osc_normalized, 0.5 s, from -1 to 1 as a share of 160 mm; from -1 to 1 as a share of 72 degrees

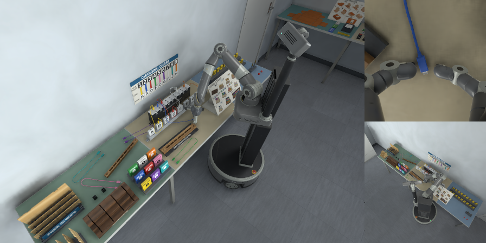R 483 69 9, 11 -3 -99, 22 -97 5, 25, tips 0 -25 158, 30 124 157, 0 23 160, -30 123 159. Base. Camera 295 1301 1442, 15 -63 -76, -97 -23 0

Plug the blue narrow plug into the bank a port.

[0.000, 0.001, -0.009, 0.000, 0.000, 0.000, 0.80, 0.000, 0.037, -0.004, 0.000, 0.000, 0.000, 0.000, -0.035, -0.003, 0.000, 0.000, 0.000, 0.000, 0.000, 0.000]
